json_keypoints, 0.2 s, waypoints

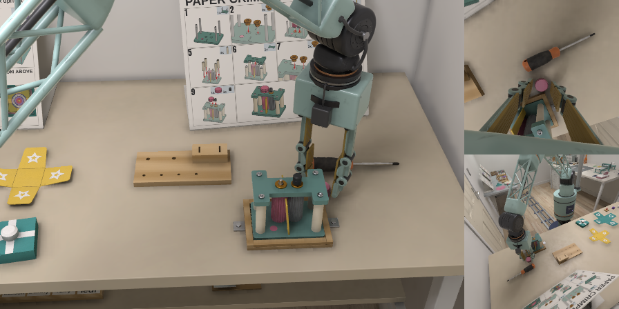R 610 -729 38, 0 1 -100, -50 -87 0, 52. Base. Camera -322 -510 869, 77 -3 -63, -5 -100 0
{"arm": {"points": [610.0, -729.8, 158.4, 627.5, -698.0, 38.6, 591.6, -759.9, 38.2]}, "base": [0.0, 0.0, 0.000]}

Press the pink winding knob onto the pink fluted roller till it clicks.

{"arm": {"points": [609.6, -729.3, 148.4, 627.5, -698.0, 28.5, 591.6, -759.9, 28.3]}, "base": [-0.2, 0.0, 0.000]}
